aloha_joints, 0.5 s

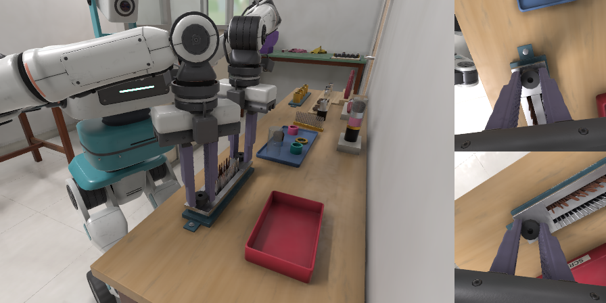R joints 101 18 -82 74 -83 103 -103, 519 -82 49, 1 0 -100, 32 95 0, 25. L joints 125 22 -113 91 -58 82 164, 459 89 50, 0 0 -100, 97 24 0, 26. Torso joints 204. Base. Camera 813 -307 326, -63 63 -45, 70 72 2
[2.177, 0.379, -1.976, 1.588, -1.010, 1.433, 2.869, 0.20, 1.754, 0.315, -1.432, 1.297, -1.457, 1.800, -1.803, 0.19, 0.204, 0.000, 0.000, 0.000]

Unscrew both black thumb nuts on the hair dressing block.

[2.177, 0.379, -1.977, 1.587, -1.008, 1.430, 2.890, 0.00, 1.754, 0.315, -1.431, 1.298, -1.456, 1.801, -1.832, 0.00, 0.204, 0.000, 0.000, 0.000]
